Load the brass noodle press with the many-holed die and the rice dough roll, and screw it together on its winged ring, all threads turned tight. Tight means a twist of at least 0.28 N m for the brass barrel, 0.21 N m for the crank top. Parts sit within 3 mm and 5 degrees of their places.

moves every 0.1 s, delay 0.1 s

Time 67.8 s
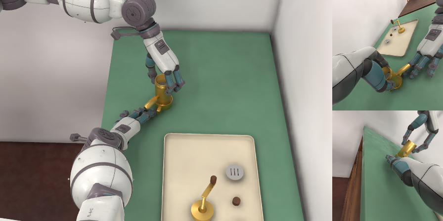C550 R475790458511598517551480584035t573628592i537677620m507689626e466690325 L499758493500600500428501570043t525477653i530412655m505413655e377706551

L500503502500500501500t500501500i500499500m500499500
L500502502
L500501501500500500500t499501500
Rm494495505 Lt499501500i500501500m501500500
L500501500t499503500i500498500m500498500
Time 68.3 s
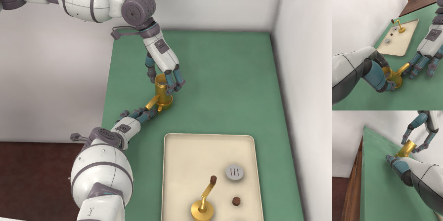C550 R475790458511598517551480584035t573628592i537677620m506689626e466690325 L499757493500600499428501569048t525479653i530410655m505411655e377706551

Lt498507500i500492500m500492500
Rm494495506 L500498500t498508500i500488499m501487499
Rm495495506 L501486499t498509500i500488499m501486499
Rm495495505 L502471497t498508500i500491500m501490500e503484497
L503460491500500499500t498505500i500496500e503479496
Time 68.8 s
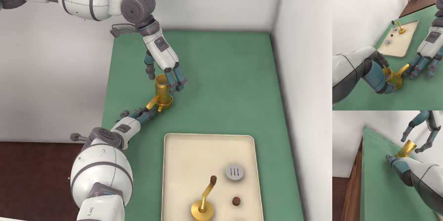C550 R475790458511598517551480584035t573628592i537677620m506689626e466690324 L499752493500600499428501569074t523490653i530395654m506395654e377703551

Rm495496505 L504455485500500497500t499501500m500499500e502479496
L506458475499500495500e505480494
L509464466498500495500
Rm496495505 L511474458499500495500
Rm496494506 L513485453499500495500
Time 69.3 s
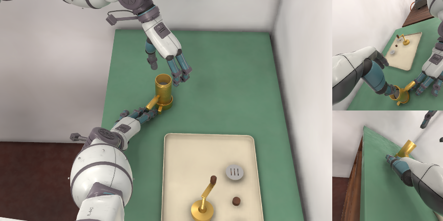C550 R475790458511598517551480584035t573628592i537677620m505690626e466690325 L502732481507600498428507569076t522491653i530394654m506394654e380694548

Rm496494505 L514494451498500494500e517494486
Rm496496504 L514500450498500494500e517493485
L513504449499500494500e519495483
Rm497495505 L514505449499500495500e520496481
L515506449e523496477
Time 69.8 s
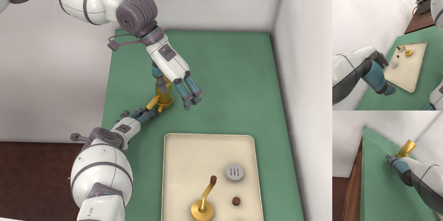C550 R475790458511598516551480584035t573628592i537677620m506690625e466690325 L510730451517598496429515569076t522491653i530394654m506394654e392690537

L515507449499500500500e528496471
Rm497495505 L515508448500500503500e530495466
Rm497494506 L516506449501500504500
Rm497494507 L516505449502500505500
L516506449501499505500e529494456
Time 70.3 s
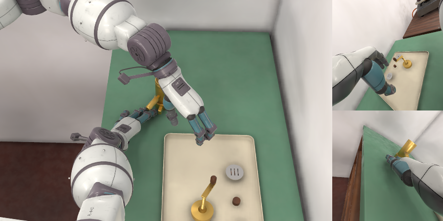C550 R475790458511598516551480584035t573628592i537677620m506690625e466690325 L518733424512599497428511569076t522491653i530394654m506394654e408688518

Rm497494508 L515506448501499504500e527493454
Rm497494507 L515505449501500504500e526496452
L514506453502500505500
L513507459501500505500
Rm497496505 L511510467501500503500
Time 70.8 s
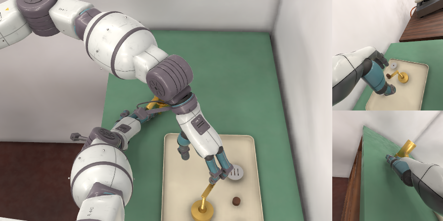C550 R475790458511598517551480583035t573628592i537677620m506690626e466690325 L524736399502600499427502569076t522491653i530394654m506394654e421687493

Rm497495505 L508511477501500502500
L504508488
Rm497493507
Rm497495505
hold
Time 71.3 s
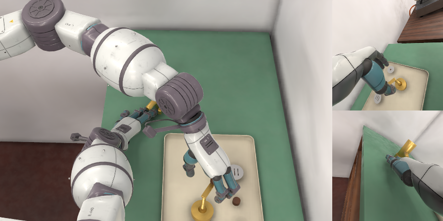C550 R475790458511598517551480583035t573628592i537677620m506690626e466690325 L526739393500600500427500568076t522491653i530394654m506394654e424689486

Rm497495505 L501503500
L502515499e501505500
L502529499e502510500
L502542499e503518501
L502547499e503523502
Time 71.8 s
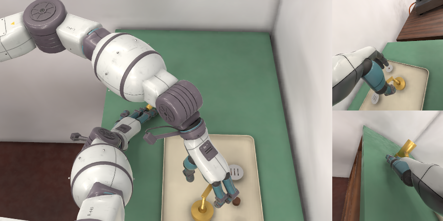C550 R475790458511598516552480583035t573628592i537677620m506690625e466690325 L527747392500600500427500569076t522491653i530394654m506394654e424691486

L501549500e503525502
Rm497494507 L501544501e502520501
L500539500
L500533500
L500526500
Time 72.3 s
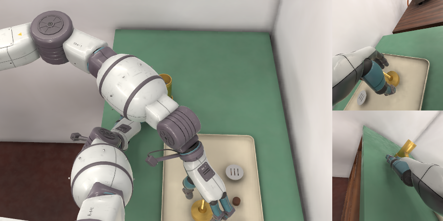C550 R475790458511598517552480583035t573628592i537677620m506690626e466690325 L527770392500600500427500569076t522491653i530394654m506394654e425703487

L501519500
L501511500
hold
hold
L498502501t499498500i500502500m500502500
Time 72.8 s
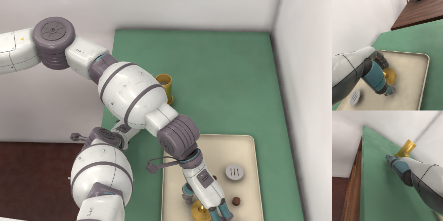C550 R475790458511598517552480583035t573628592i537677620m506690626e466690325 L527776392500600500427500569076t522491653i530394654m506394654e426708486

L496502502t499495500i500506500m500505500
Lt500495500
Lt501496500i500505500m500505500
Lt501496500i500505500m500505500
Lt501496500i500505500m500505500
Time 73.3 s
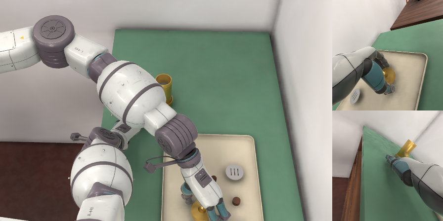C550 R475790458511598517552480583035t573628592i537677620m506690626e466690325 L526776392500600500427500569065t521486653i530401654m506401654e425707488

Lt501496500i500505500m500505500
Lt501495500i500505500m500499500
Li500505500m500499500
Lt500495500i500505500
Lt500495500i500499500
Rm497494506 Lt501490499i500506499m500503499
Lt502480497i500513498m500507499
L501502501t502472494i499519496m500510498
L501498501
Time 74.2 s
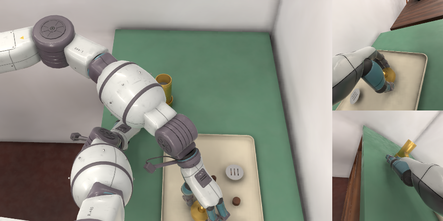C550 R475790458511598516552480583035t573628592i537677620m506690625e466690325 L526776392500600500427500569054t521479653i530406654m506404654e425707488

L501492501t502472494i499520496m500510498e500491500
L501485501
L501479500
Rm497494507 L500478500
L501478500
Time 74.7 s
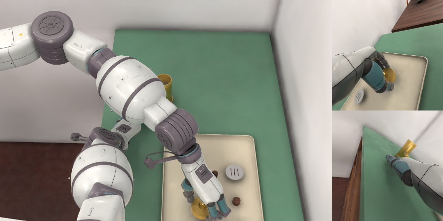C550 R475790458511598517551480583035t573628592i537677620m506690625e466690325 L526769392500600500427500569053t521479653i530407654m505405654e425703488

L501486500
hold
hold
hold
L496496515500493500500
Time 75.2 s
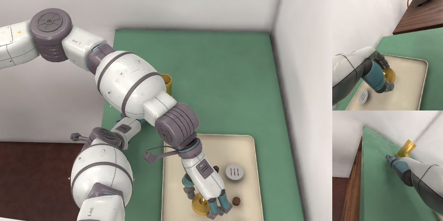C550 R475790458511598517551480583035t573628592i537677620m506690626e466690324 L526765392500600500427500569053t521479653i530407654m505405654e425702488

L492492531500487500500e488478527
L489487545500485500500e483472535
L487486550500485500500e479473538
Re500493505 L487486552500484500500e477476538
L487486552501484501500e477478536
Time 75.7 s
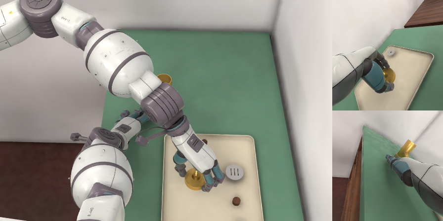C550 R475790458511598517551480583035t573628592i537677620m506689626e466690324 L521760412500600500413500550053t521479653i530407654m505405654e418692502

Rm497494506 L487487552501484501500e476481533
L487486553501485500500e475480531
L487485553501485500500e474480529
L487486553500484501500e474482527
L487485552500484501500e474483525
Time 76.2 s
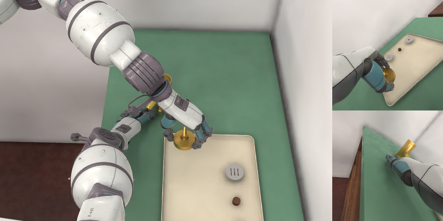C550 R475790458511598517552480583035t573628592i537677620m506690626e466690324 L513753442500600500402500520053t521479653i530407654m505405654e402680523

L487486552501485501500e474486524
L487487552501485501500e474489523
L487485552501485500500e474488521
L487486553501484500500e475489519
L487486552501484501500e476490517
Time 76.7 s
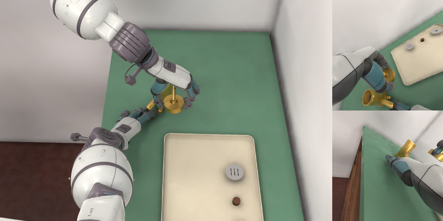C550 R475790458511598517551480583035t573628592i537677620m506689626e466690324 L506745470500600501400500491053t521479653i530407654m505405654e387673536

L488487548501484501500e478492515
Rm498494506 L490489543501485500500e481493512
L492494536501487500500t501472494e485492508
L493500528501489501500
L497500515
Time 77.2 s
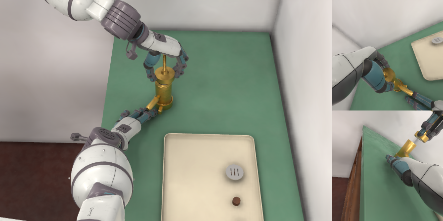C550 R475790458511598517552480583035t573628592i537677620m506689625e466690325 L501741490500600501405500468053t521479653i530407654m505404654e379671542

L499501505501498500500
hold
Rm497494507
L501500500
R499504500e501500504 L501506502
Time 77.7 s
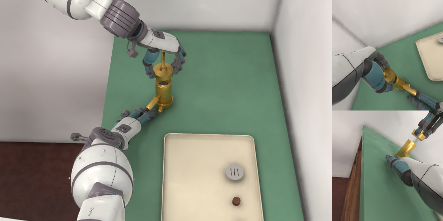C550 R475790458511598517552480583035t573628592i537677620m506690626e466690325 L500741493500600502407500464053t520479653i530407654m505404654e377670542

R498504501e502505503 L501513503500500501500
R498504502e502504504 L501515503
R498504502e502503504 L501511502e501504501
R497504503m499494506e502499506 L500505501
R497504503m500494506e501496509 Le500499500
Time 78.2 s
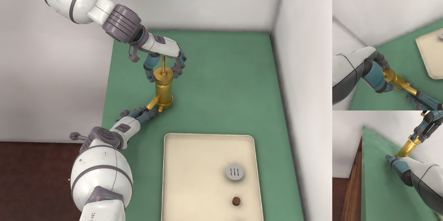C550 R475790459511598517552480583035t573628592i537677620m504689627e467694323 L500747494499600502407500464053t520479653i530407654m505404654e378673543

R496504502
R497503503m503494506
Rm503496505
R498504502m505495506
Rm506495506
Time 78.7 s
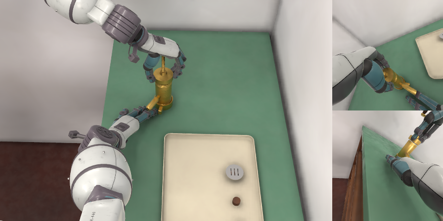C550 R474790460511598517553480582035t573628592i537677620m502689626e467695324 L500747494499600502407500464053t520479653i530407654m505404654e378673543

Rm506496505
Rm506496505
hold
Rm505496505 L500500499
Rm505496504 L501502498
Rm505497503 L501504498
L500507499
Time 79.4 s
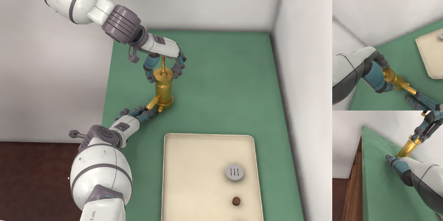C550 R474790460511598517554480582035t573628592i537677620m506690626e467695324 L500747493499600502407500464053t520479653i530407654m505404654e378673543

Rm504495505 L500508500
L500508500
Rm503494506 L500507500500509500500
L499507500500525500500e488510512
Rm503494507 L499507500500535500500e486515515
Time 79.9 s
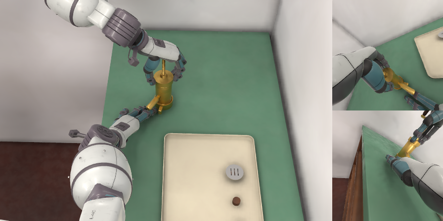C550 R474790460511598516554480582035t573628592i537677620m507690625e467694325 L500750492500600502404500473053t520479653i530407654m505405654e377676545

L499507500500537500500e487519515
L499507500500535501500
Rm503494507 L499507500499534501500
Re500494504 L500507500499534500500t504471494m501510498e501544510
L500506500499535500500e507556507
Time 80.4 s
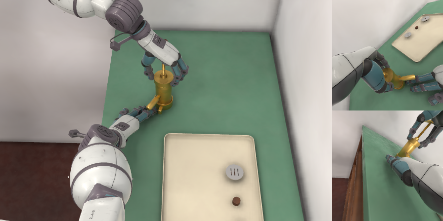C550 R474790460511598516554480582035t573628592i537677620m507690625e467695325 L499750492501600503407500536053t519480653i530408654m505405654e373689551

L499507500499537501500e515564500
Rm502494506 L499507500499539501500e521559492
L499507500499530501500e518538490
Rm502494506
L500506499500504501500
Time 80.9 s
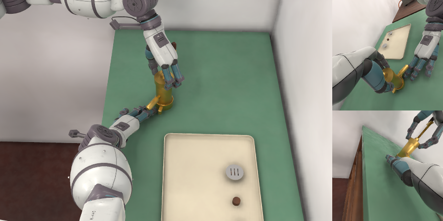C550 R474790460511598517553480582035t573628592i537677620m507690625e467695325 L499750493502600501442500581053t520480653i530408654m505405654e380710549

hold
hold
Rm502493507 L500504499500500501500t503473495i499517497m501508498
L500502499t501488499i500507499m500504499
L500502499t500501500i501500500m500500501
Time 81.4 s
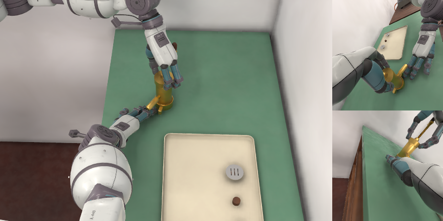C550 R474790460511598516553480582035t573628592i537677620m507690625e467695325 L499750493502600501443500582053t520480653i530408654m505405654e381710549

Rm502493508 L500501499i500499500m500499500
Rm502492508
Lt501500500i500499500m500499500
Rm501493508 L500500500t500501500i500498500m500498500
L500495500t501504500i500493500m500494500
Rm501492509 L500477500t501508500i500490500m500491500
Rm502493508 L500459500t501506500
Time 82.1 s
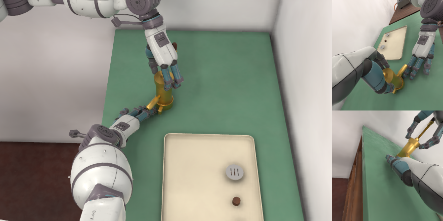C550 R474790460511598517553480582035t573628592i537677620m506690626e467695325 L499748492501600501443500582064t520485653i530401654m505400654e381709549

L500447500499500500500m501497500e505473495
L500445500499500501500e506470493
L500444500i500499500e506471492
L501450500500497501500e503473493
Rm501493507 L502468500500482501500t500499500e490471502
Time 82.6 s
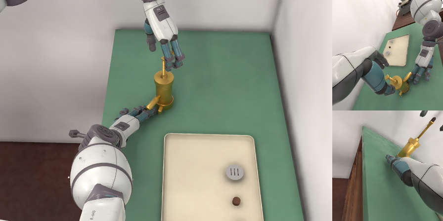C550 R474790460511598517553480582035t573628592i537677620m506689626e467695325 L499720492501600500443500582075t521490653i530395654m506395654e383694545

L502488500500466501500e478475510
L501499501499458500500e475477512
Rm501494507 L501501501499457499500
L502501500500458498500
L502502500500458499500e493473496
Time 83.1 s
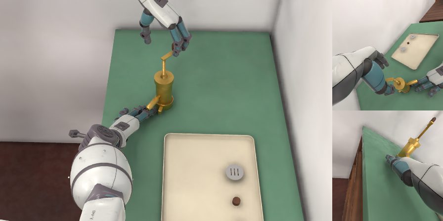C550 R474790460511598517553480582035t573628592i537677620m506689626e467695325 L499714492499600500405499532074t521489653i530395654m506395654e374681549

Rm502494506 L502502500500458499500e502483493
Rm502495506 L502502501501456499500e517504490
Rm501494506 L502503502501452500500e527508484
L503502502500447500500
L502501500501446500500e532479466
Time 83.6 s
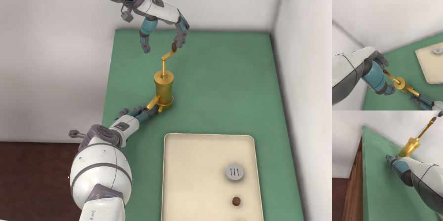C550 R474790460511598517553480582035t573628592i537677620m506690626e467695324 L500714493500600499412499452074t521489653i530395654m506395654e382678542

L501501500502445500500e534476460
L500501501502445501500e537479455
Rm502494506 L500502502501445501500e534475451
L500503502501446502500e530466444
L500501502501446502500e527467441
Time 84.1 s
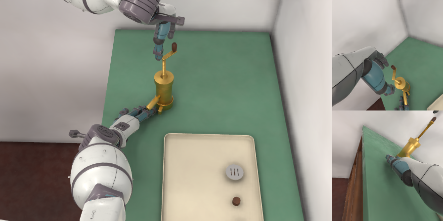C550 R474790460511598517553480582035t573628592i537677620m506690625e467695325 L500715494501600498493498400074t521489653i530395654m506395654e398665519

Rm501493507 L499500501501448501500e525469439
L499505501501454501500e521475442
Rm501493508 L499520501501472501500e514491466
Rm501492509 L500537502e509509493
L500549503e506518507
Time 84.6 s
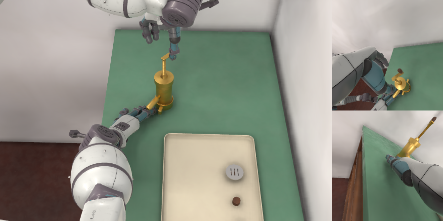C550 R474790460511598516553480583035t573628592i537677620m506690625e467694325 L499718494501600500561499421074t521489653i530395654m506395654e406656499

Rm501493508 L500550503e506519508
L500546500e507518506
R498504499 L500541499
L500536500
L500529501
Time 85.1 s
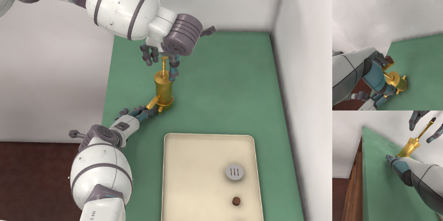C550 R474790460511598517553480582035t573628592i537677620m506690626e467695325 L499744495500600500561500421074t521489653i530395654m506395654e410667503

L501516501
hold
L500501500
hold
L501501500t500497500i500503500m500502500
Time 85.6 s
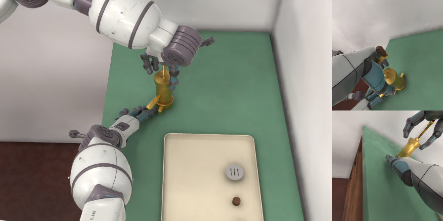C550 R474790460511598517553480582035t573628592i537677620m506690626e467695325 L499750495500600500561500421074t521489653i530395654m506395654e410669503

L505501500t500494500i500506500m500505500
L507501499
Lt500495500i500505500m500505500
L502500500t500496500i500505500m500505500
Lt500496500i500505500m500505500
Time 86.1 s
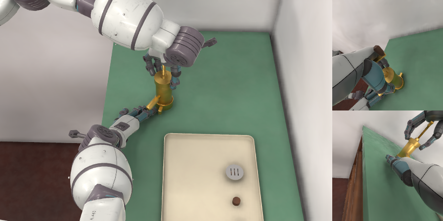C550 R474790460511598517553480582035t573628592i537677620m506690626e467695325 L501750495500600500561500421061t521483653i530402654m506401655e412670502

Lt500501500i500505500m500505500
Li500499500m500505500
Lt500499500i499500500m499500500
Lt501487499i500507499m500502499
L501501500t502476497i500514498m500506498
L501504500t502471495i500518497m500510498
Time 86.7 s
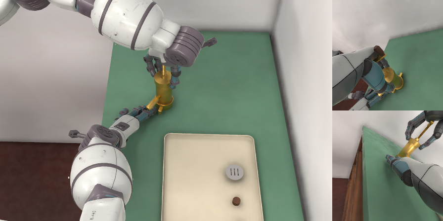C550 R474790460511598517553480582035t573628592i537677620m506690626e467695325 L501750495500600500561500421055t521481653i530406654m506405654e412670502

L500506500500504500500t502473495m500510498e500498500
L501506501500521500500t502472494i499519496m501512497
L502506501500538500500e482493527
L502506501500547500500
L503506501500548500500
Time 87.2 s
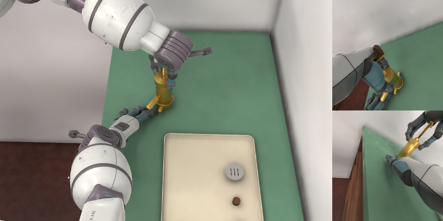C550 R474790460511598516553480583035t573628592i537677620m506690625e467695325 L501750494500600500520500402053t521480653i530407654m506407654e405667510

L503505500500548500500e471504543
L503505500500548500500e469507544
L502505500500548499500e466505542
L501505499500548499500e465504539
Rm502493507 L501505499499549500500e466510538
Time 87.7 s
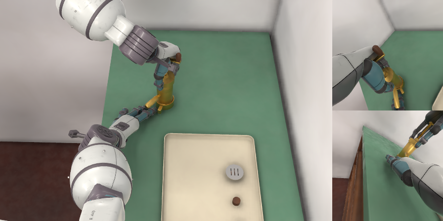C550 R474790460511598517553480582035t573628592i537677620m506690626e467695325 L502751494499600501445500416053t521480653i530407654m506406654e393667527

L501505499499548500500e467514536
Rm502493507 L501505499499546499500e471518532
L501505499499544499500e474519528
L501505499499541499500e481523523
L500505499499537499500e486522518
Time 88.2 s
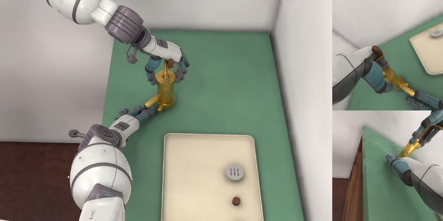C550 R474790460511598517553480582035t573628592i537677620m506689626e467695325 L502751493499600501400499491053t521480653i530407654m506406654e377675545

L500505499499535500500
L500505499499534500500e496534513
Re500494504 L501505499499533500500e502550512
L500505500499534500500e507559508
L499505500499537501500e514562500
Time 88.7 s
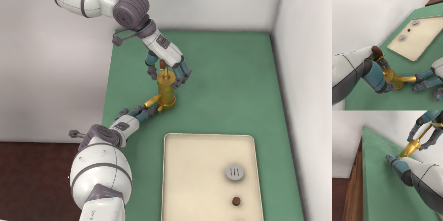C550 R474790460511598517553480582035t573628592i537677620m507689626e467695325 L502751492500600501411499545053t521480653i530407654m506406654e375688550

L499505500499538501500e520559492
L500505500499527500500e516541491
L500505499499512500500
Lt503471494m501510498
hold
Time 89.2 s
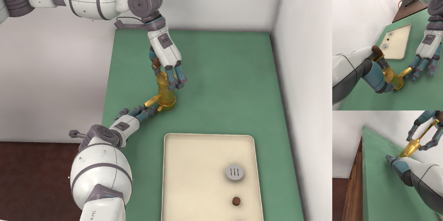C550 R474790460511598517553480582035t573628592i537677620m507689626e467695325 L501751492501600500439500579053t521481653i530408654m506406654e382711548

Rm501493508 L500505500t502475496i499515498m500509499
L500504500t501490499i500506499m500504499
L500503500500500501500t500501500i500500499m500500499
L500502500i500499500
Lm500499500
Lt501500500i500499500
Rm500494507 Lt500501500i500498500m500498500
L501500500t501505500i500493500m501493500
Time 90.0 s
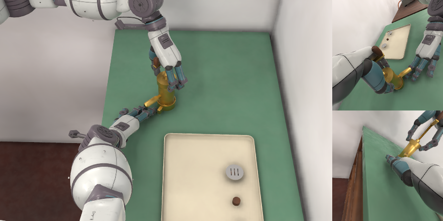C550 R474790460511598517553480582035t573628592i537677620m507689626e467695324 L501751492500600500439500579058t521483653i530405654m505404654e382711548

L501497500t501509500i500490500m501488500
Rm500494506 L501481500t501506500i500492500m500492500
Rm500495505 L500462501t500502500
L500449500e503475496
Rm501494506 L500445499e505471494
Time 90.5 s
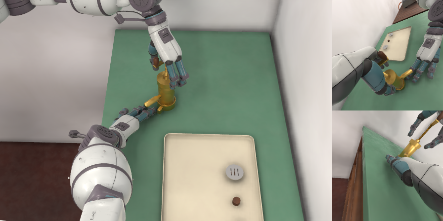C550 R474790460511598517553480583035t573628592i537677620m506690626e467695324 L501740492500600500438500579075t521490653i530395654m506394654e383705547

L500445499e505471493
Rm501494506 L500447500500499500500e504473493
L501464501500486500500e493476501
L502485501500469500500
Rm500494507 L501500501500459500500
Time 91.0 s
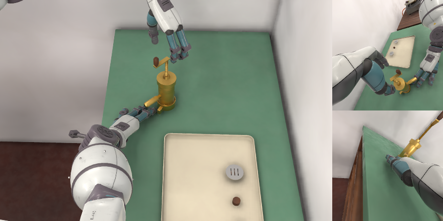C550 R474790460511598517553480583035t573628592i537677620m506690625e467695325 L502716492500600500428500570075t521490653i530395654m506394654e382691546

L502500502499458499500
L502501501500458499500e486475503
L502502501500458499500
L501501500500457499500e502481493
L501502501500455499500
